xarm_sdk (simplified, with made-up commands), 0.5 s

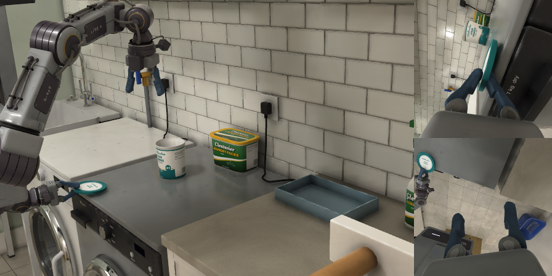R 413 -94 404, 3 10 -99, 59 -81 -7, 72. L 324 316 22, 99 -16 0, 0 0 -100, 2. Base. Camera -148 -1273 678, 50 81 -30, 84 -55 -6
right.set_servo_cartesian([412.5, -94.4, 403.6, -176.1, -4.7, 35.9])
right.set_gripper_position(850)
left.set_servo_cartesian([323.6, 316.3, 21.6, -89.9, -0.1, -99.1])
left.set_gripper_position(29)
base.move(0.0, 0.0, 0.0)

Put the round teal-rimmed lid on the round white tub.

right.set_servo_cartesian([413.0, -94.1, 403.9, -176.1, -4.8, 35.9])
left.set_servo_cartesian([406.1, 321.9, 112.5, -90.0, -0.1, -99.2])
left.set_gripper_position(0)
base.move(0.2, 0.2, 0.0)
